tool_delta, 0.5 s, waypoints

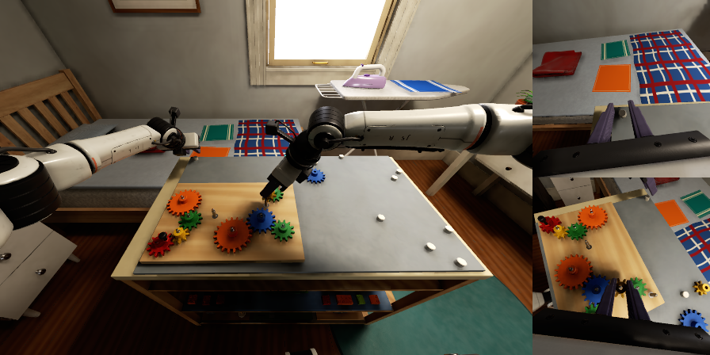R 5 385 356, -40 89 24, 51 0 86, 22. L -310 431 626, -7 72 69, 99 0 11, 33. Base. Camera 489, 0 68 73, 100 0 0

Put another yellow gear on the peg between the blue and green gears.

R504498506500501500478 L500500500 B500500500
